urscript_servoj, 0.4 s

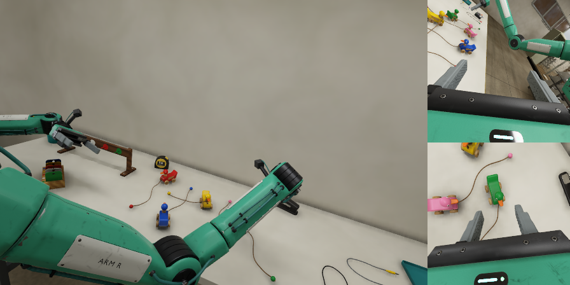R joints 40 34 19 66 42 -100 93, 677 -605 990, 43 30 -85, 84 -48 26, 57. L joints 53 40 -62 94 -39 56 -50, 558 31 1066, -20 -97 -13, -86 12 49, 110. Torso joints 704. Camera -38 -616 1451, 90 25 -35, 33 -93 17
servoj([0.7018, 0.5995, 0.3402, 1.1538, 0.7341, -1.7496, 1.6285]) # right
rq_move(123) # right
servoj([0.9178, 0.6895, -1.0768, 1.6473, -0.6875, 0.9815, -0.8785]) # left
rq_move(0) # left
set_torso([0.704])

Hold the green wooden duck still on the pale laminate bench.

servoj([0.7014, 0.5863, 0.3336, 1.1329, 0.7218, -1.7203, 1.6276]) # right
rq_move(130) # right
